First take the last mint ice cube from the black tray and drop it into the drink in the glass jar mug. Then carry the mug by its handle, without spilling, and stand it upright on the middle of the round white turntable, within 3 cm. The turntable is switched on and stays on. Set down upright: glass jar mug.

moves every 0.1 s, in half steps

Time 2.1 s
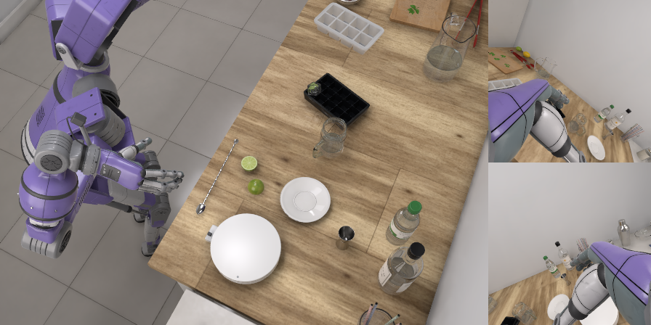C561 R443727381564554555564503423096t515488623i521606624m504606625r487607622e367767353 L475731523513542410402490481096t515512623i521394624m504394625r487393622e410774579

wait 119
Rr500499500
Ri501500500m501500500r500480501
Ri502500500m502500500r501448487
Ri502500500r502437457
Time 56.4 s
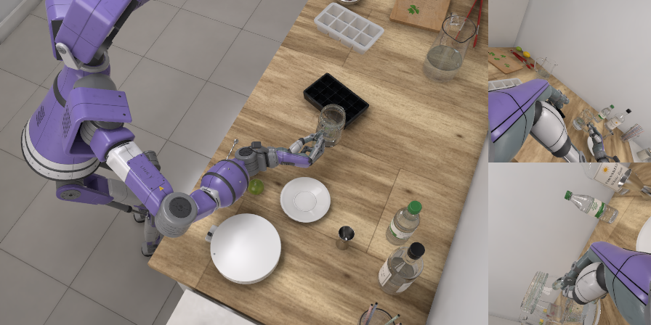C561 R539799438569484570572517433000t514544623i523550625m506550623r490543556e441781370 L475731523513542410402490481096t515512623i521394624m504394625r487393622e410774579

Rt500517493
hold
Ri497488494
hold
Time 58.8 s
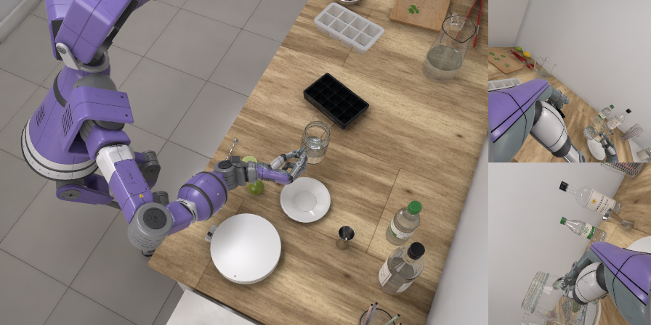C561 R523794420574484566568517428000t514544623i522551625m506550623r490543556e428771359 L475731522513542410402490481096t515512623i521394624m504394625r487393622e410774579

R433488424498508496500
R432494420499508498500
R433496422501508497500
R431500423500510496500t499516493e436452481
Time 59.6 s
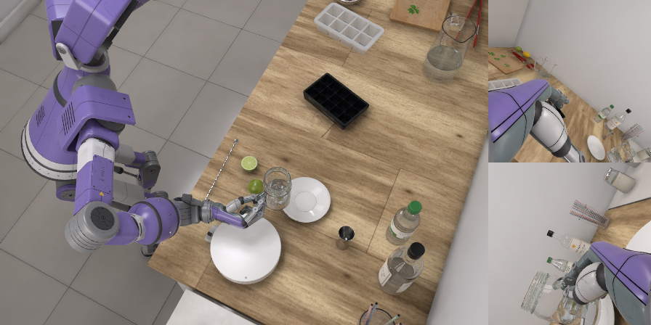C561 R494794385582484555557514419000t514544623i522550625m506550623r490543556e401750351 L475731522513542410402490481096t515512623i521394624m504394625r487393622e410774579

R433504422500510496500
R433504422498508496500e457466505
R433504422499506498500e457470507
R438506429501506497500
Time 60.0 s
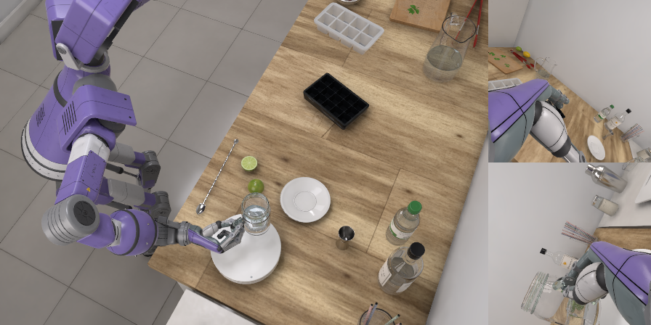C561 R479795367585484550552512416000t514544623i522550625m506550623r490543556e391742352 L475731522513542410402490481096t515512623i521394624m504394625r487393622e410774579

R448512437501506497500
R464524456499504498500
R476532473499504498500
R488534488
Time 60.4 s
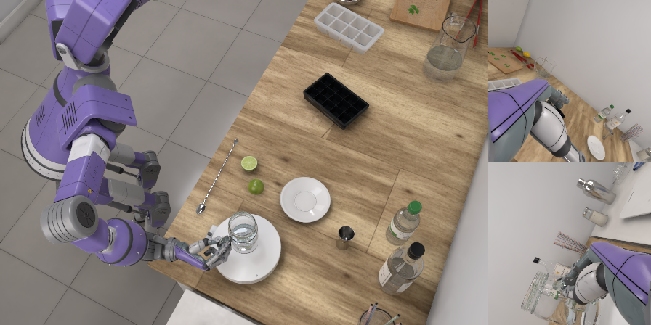C561 R472801359586484548550511414000t514544623i522550625m506550623r490543556e391741352 L475731522513542410402490481096t515512623i521394624m504394625r487393622e410774579

R498532496
R503522501
R501514502500500500500t499512495i499491496m500496498
R501506497t500504499i500497499m500499500
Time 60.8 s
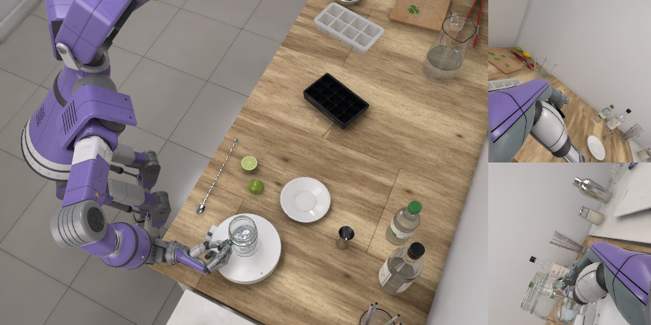C561 R472805358586484548550511414000t514544623i523550625m506550623r490543556e395746351 L475731522513542410402490481096t515512623i521394624m504394625r487393622e410774579

R502502495t500499500i500501500m500501500
R503500492t500499500
R506502489t499499500i500502500m500502500
R505504487t499498500i500502500m500503500
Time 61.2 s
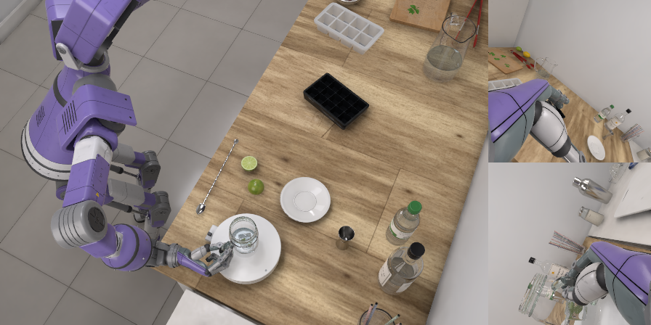C561 R473806356586483548550511414000t514542624i523553625m506551623r490543556e395746351 L475731523513542410402490481096t515512623i521394624m504394625r487393622e410774579

R504504488t500494500i500506500m500507501r500499501
R501504487t500487500i500512500m500513501r500499505
R500502485t501483500i500516500m500518502r500497507
R500500485t501480501i501518501m501520502r500498507
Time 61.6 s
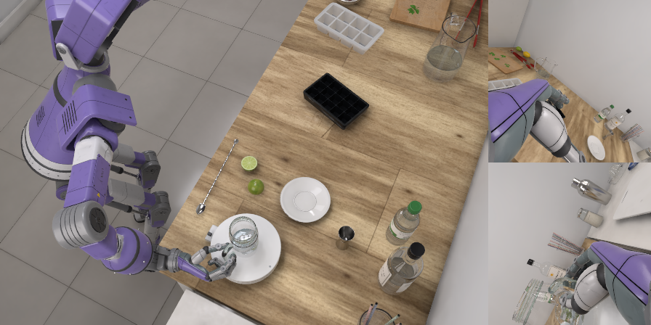C561 R473806353586483548550511414024t515528624i523566625m506567624r490541561e396746351 L475731523513542410402490481096t515512623i521394624m504394625r487393622e410774579

R498500486t501480500i501519500m501520501r500499505
R497500484t500485500i501515500m501514500r500500503
R496500484t500491500r500500502
R493500483
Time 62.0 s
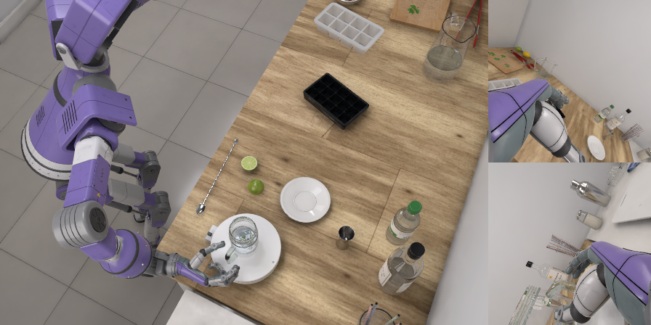C561 R473806350586483548550512414059t515510624i524584625m507584625r490540566e396746351 L475731523513542410402490481096t515512623i521394624m504394625r487393622e410774579

R490500480
R482498477e489496500
R471492473e483490501
R462480471e476482504
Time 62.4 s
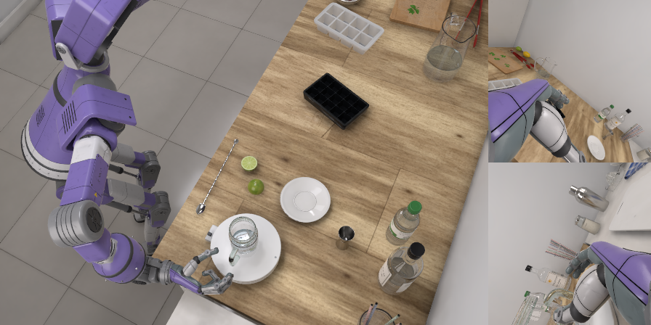C561 R468805344586483548550511414060t515509625i524584625m507585625r490540566e394745351 L475731522513542410402490481096t515512623i521394624m504394625r487393622e410774579

R455472471e473470507
R457468475
R460470478
R471480484
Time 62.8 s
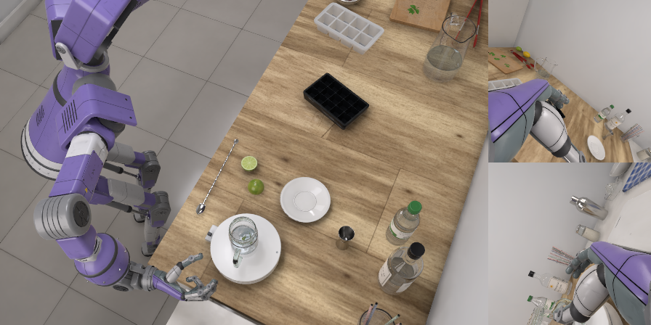C561 R459799339586484548550512414060t515509625i524584625m507585625r490540566e388739353 L475731523513542410402490481096t515512623i521394624m504394625r487393622e410774579

R483488490
R491494495
hold
hold
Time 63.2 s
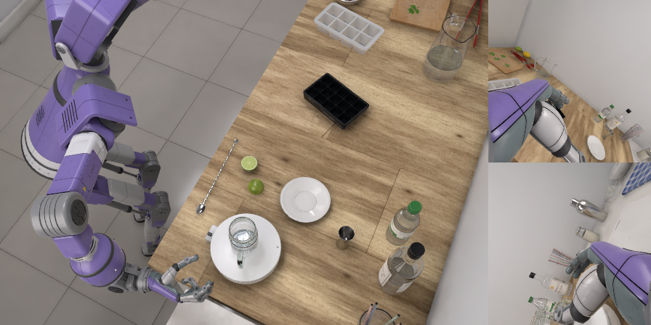C561 R457797338586484548550512414060t515509625i524584625m507585625r490540566e387737354 L475731523513542410402490481096t515512623i521394624m504394625r487393622e410774579

hold
hold
hold
hold
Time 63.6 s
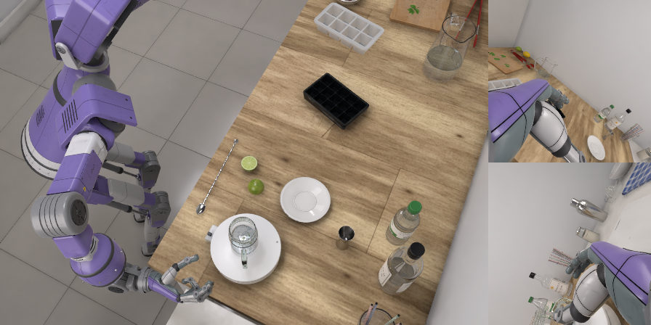C561 R457797338586483548550511414060t515509625i524584625m507585625r490540566e387737354 L475731523513542410402490481096t515512623i521394624m504394625r487393622e410774579

hold
hold
hold
hold
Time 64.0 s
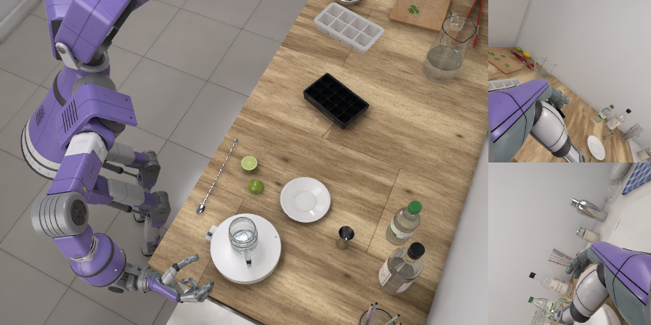C561 R457797338586483548550511414060t515509625i524584625m507585625r490540566e387737354 L475731523513542410402490481096t515512623i521394624m504394625r487393622e410774579

hold
hold
hold
hold
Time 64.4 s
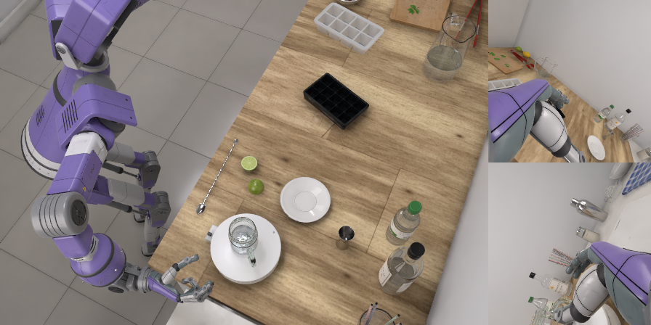C561 R457797338586483548550511414060t515509625i524584625m507585625r490540566e387737354 L475731523513542410402490481096t515512623i521394624m504394625r487393622e410774579

hold
hold
hold
hold
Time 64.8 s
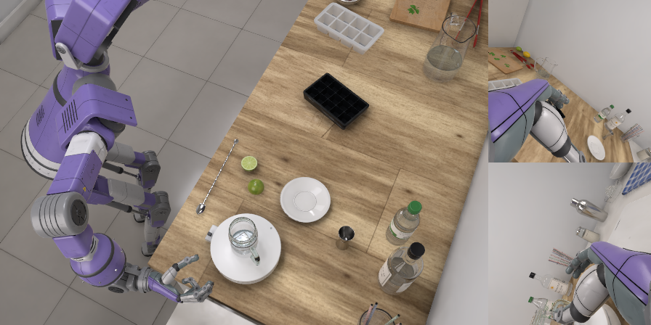C561 R457797338586483548550511414060t515509625i524584625m507585625r490540566e387737354 L475731523513542410402490481096t515512623i521394624m504394625r487393622e410774579

hold
hold
hold
hold
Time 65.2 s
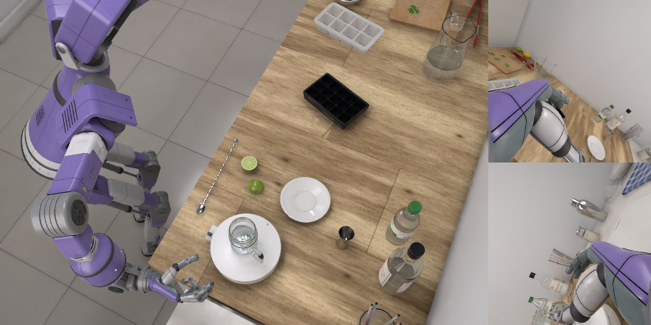C561 R457797338586483548550511414060t515509625i524584625m507585625r490540566e387737354 L475731523513542410402490481096t515512623i521394624m504394625r487393622e410774579

hold
hold
hold
hold
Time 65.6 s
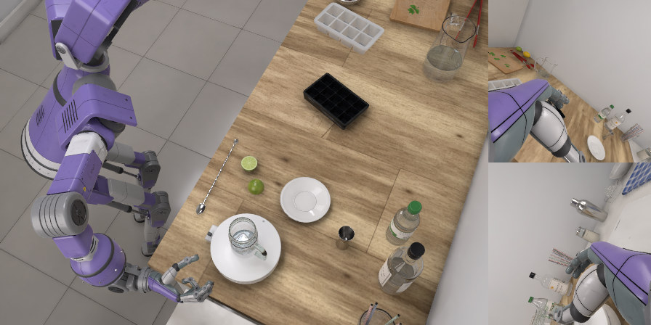C561 R457797338586483548550511414060t515509625i524584625m507585625r490540566e387737354 L475731523513542410402490481096t515512623i521394624m504394625r487393622e410774579

hold
hold
hold
hold
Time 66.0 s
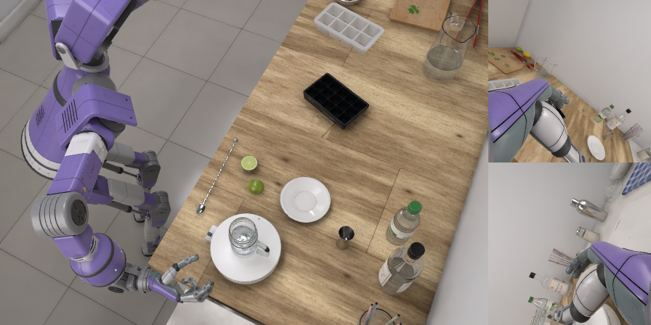C561 R457797338586483548550511414060t515509625i524584625m507585625r490540566e387737354 L475731523513542410402490481096t515512623i521394624m504394625r487393622e410774579

hold
hold
hold
hold
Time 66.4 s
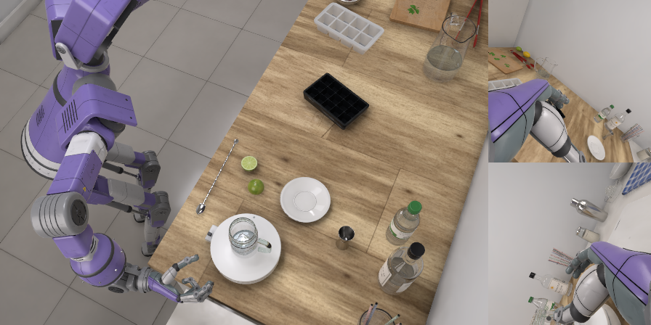C561 R457797338586483548550511414060t515509625i524584625m507585625r490540566e387737354 L475731523513542410402490481096t515512623i521394624m504394625r487393622e410774579

hold
hold
hold
hold
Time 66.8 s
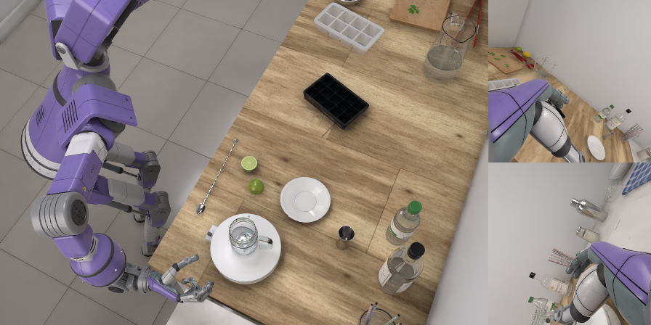C561 R457797338586483548550511414060t515509625i524584625m507585625r490540566e387737354 L475731523513542410402490481096t515512623i521394624m504394625r487393622e410774579

hold
hold
hold
hold
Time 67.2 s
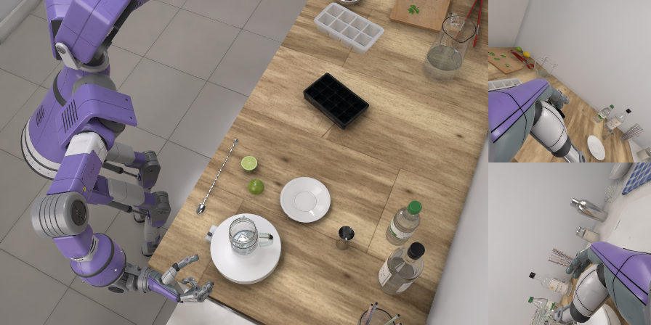C561 R457797338586483548550511414060t515509625i524584625m507585625r490540566e387737354 L475731523513542410402490481096t515512623i521394624m504394625r487393622e410774579

hold
hold
hold
hold
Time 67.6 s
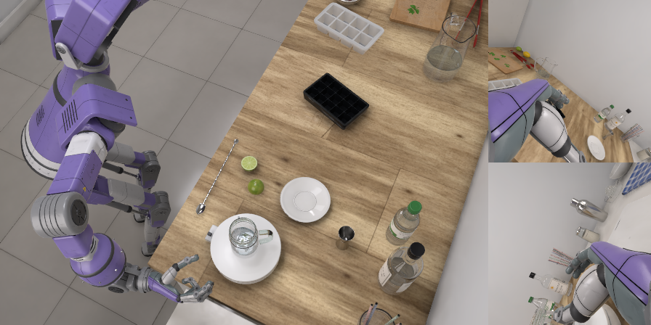C561 R457797338586483548550511414060t515509625i524584625m507585625r490540566e387737354 L475731523513542410402490481096t515512623i521394624m504394625r487393622e410774579

hold
hold
hold
hold
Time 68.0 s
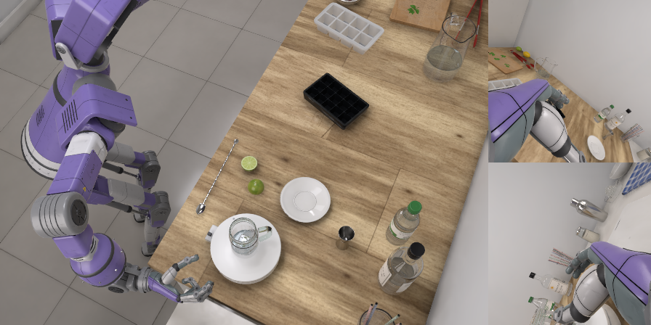C561 R457797338586483548550511414060t515509625i524584625m507585625r490540566e387737354 L475731523513542410402490481096t515512623i521394624m504394625r487393622e410774579

hold
hold
hold
hold
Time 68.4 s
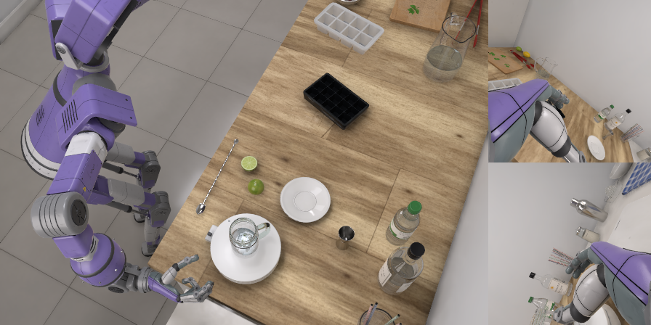C561 R457797338586483548550511414060t515509625i524584625m507585625r490540566e387737354 L475731523513542410402490481096t515512623i521394624m504394625r487393622e410774579

done
